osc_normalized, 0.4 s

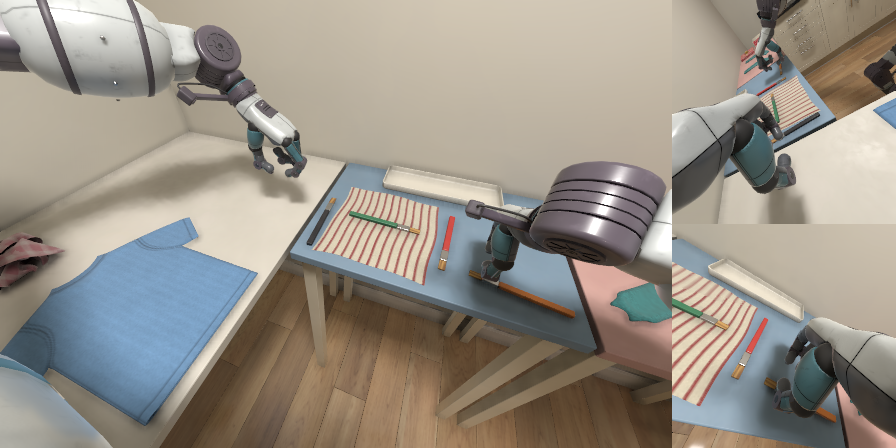R 655 -98 46, 0 1 -100, 100 -7 0, 16, tips 24 33 133, 25 84 135, 9 55 92. L 653 380 110, 0 0 -100, -13 99 0, 16, tips 24 -33 133, 26 -84 135, 9 -54 93. Base. Camera 250 36 440, 65 32 -69, 44 -90 0

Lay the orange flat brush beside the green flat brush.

[-0.094, -0.365, -0.129, -0.001, 0.002, -0.022, 0.74, 0.000, 0.000, 0.000, 0.000, 0.000, 0.000, 0.000, 0.000, 0.000, 0.000, 0.000, 0.000, 0.000, 0.000, 0.000, 0.73, 0.000, 0.000, 0.000, 0.000, 0.000, 0.000, 0.000, 0.000, 0.000, 0.000, 0.000, 0.000]
